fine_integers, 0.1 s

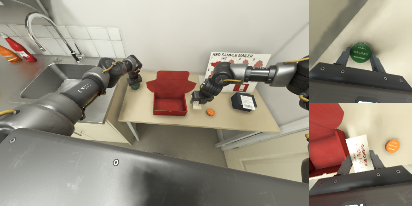R 546 -199 116, 22 2 -98, 11 -99 0, 54. L 692 284 14, 14 11 -98, 62 -79 0, 57. Base. Camera 119 12 696, 53 10 -84, 18 -98 0
54582,-19892,11563,-31071,-1777,-3468,5353,69236,28374,1356,-29069,-10014,-2541,5707,0,0,0

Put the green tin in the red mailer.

54471,-13484,11457,-31049,-1978,-3461,5254,69212,28396,1353,-29056,-10023,-2546,5499,15,0,2
